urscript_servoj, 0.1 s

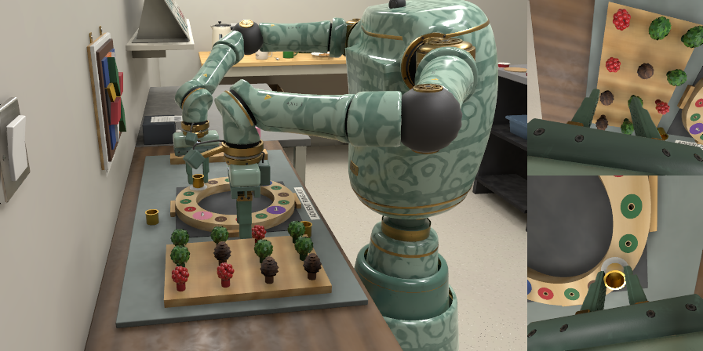R joints 102 17 -118 79 -102 76 -57, 538 -100 61, 0 0 -100, 100 8 0, 28. L joints 92 64 -88 105 120 -105 72, 470 345 144, 0 0 -100, -4 -100 0, 48. Torso joints 307. Base. Camera 564 1165 557, -14 -92 -36, -99 15 0
servoj([1.7717, 0.3013, -2.0554, 1.3789, -1.7882, 1.3239, -0.9895]) # right
rq_move(190) # right
servoj([1.6007, 1.1218, -1.5313, 1.8283, 2.0891, -1.8404, 1.2508]) # left
rq_move(143) # left
set_torso([0.307])
set_base([0.000, 0.000, 0.0000])

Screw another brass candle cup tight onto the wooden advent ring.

servoj([1.7514, 0.3101, -2.0260, 1.3801, -1.8238, 1.3465, -0.4687]) # right
rq_move(213) # right
servoj([1.6010, 1.1214, -1.5312, 1.8275, 2.0895, -1.8408, 1.2505]) # left
